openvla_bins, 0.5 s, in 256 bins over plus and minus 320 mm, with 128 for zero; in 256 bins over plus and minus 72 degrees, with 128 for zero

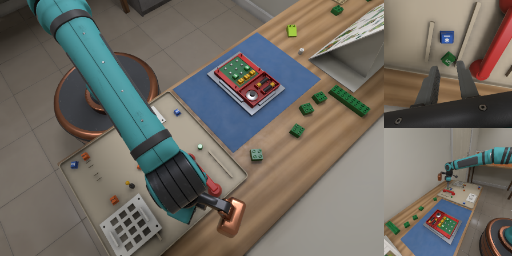R 7 192 569, 15 46 88, 40 -84 37, 27. Camera 646, -3 -42 -91

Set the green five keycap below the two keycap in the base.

129 129 130 137 150 188 63
